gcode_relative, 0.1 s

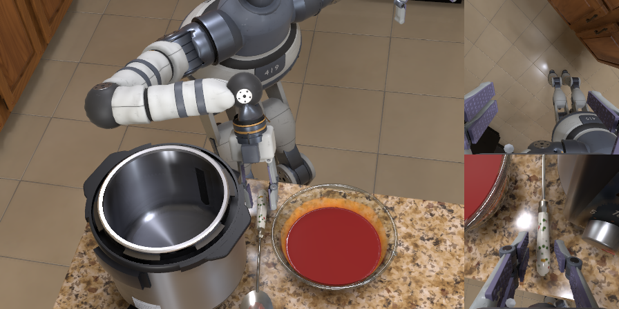R 437 -267 39, 41 -17 -90, -59 -80 -12, 38. L 344 220 214, 0 0 -100, 0 -100 0, 120. Camera 1164 -701 1200, -57 30 -77, 54 84 -8

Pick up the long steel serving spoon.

T1 G91 G1 X0.0 Y0.0 Z-3.0
